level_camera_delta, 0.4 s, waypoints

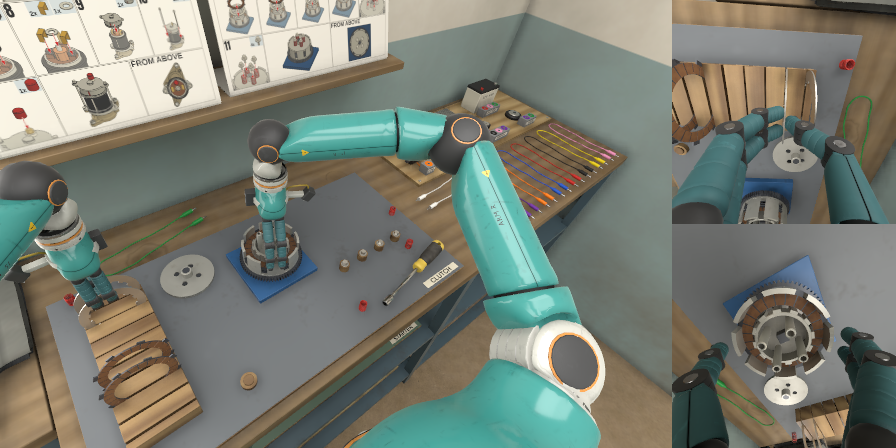R -83 581 498, -4 100 0, 27 1 -96, 125, tips 0 -72 145, 12 70 147, -12 70 147. L -351 569 339, 0 100 -1, -62 1 79, 0, tips 0 9 146, 12 -7 147, -12 -7 147. Base. Camera 692, 7 73 68, 100 -9 0

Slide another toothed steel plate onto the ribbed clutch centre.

R500493500500500500501t500500500i500500500m500500500 L500500500500500500501t500492495i500506496m500505497
